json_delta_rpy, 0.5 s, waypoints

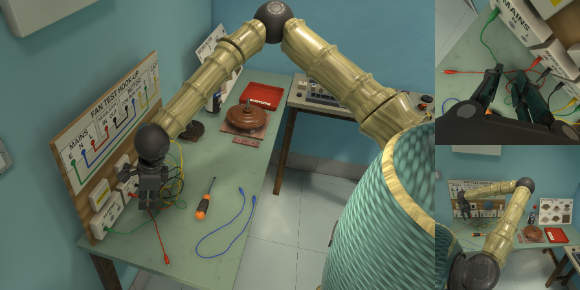R 697 47 104, 18 3 -98, 62 -78 8, 28. Camera 234 491 835, 36 -67 -65, -87 -49 2

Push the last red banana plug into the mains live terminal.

{"arm": {"position": {"x": -70.0, "y": 41.2, "z": 2.1}, "rotation": {"roll": -5.4, "pitch": -4.0, "yaw": 43.8}}}
